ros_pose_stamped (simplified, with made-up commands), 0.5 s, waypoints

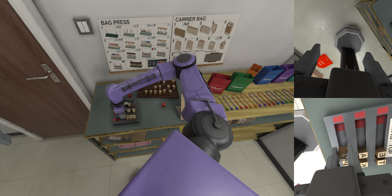R 458 -205 87, 0 0 -100, 78 -62 0, 21. L 427 176 406, 0 0 -100, 0 -100 0, 94. Head -46 51. Camera 103 -55 689, 44 -45 -78, -72 -69 0
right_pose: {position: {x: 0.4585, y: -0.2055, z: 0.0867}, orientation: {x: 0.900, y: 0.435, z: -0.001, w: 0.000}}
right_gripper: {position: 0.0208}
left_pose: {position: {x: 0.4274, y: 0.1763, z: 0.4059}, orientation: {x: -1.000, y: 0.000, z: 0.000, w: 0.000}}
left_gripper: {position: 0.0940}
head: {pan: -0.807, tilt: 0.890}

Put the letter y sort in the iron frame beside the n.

right_pose: {position: {x: 0.4587, y: -0.2038, z: 0.0741}, orientation: {x: 0.901, y: 0.433, z: 0.002, w: -0.001}}
right_gripper: {position: 0.0000}
left_pose: {position: {x: 0.4271, y: 0.1763, z: 0.4060}, orientation: {x: -1.000, y: -0.001, z: 0.000, w: 0.000}}
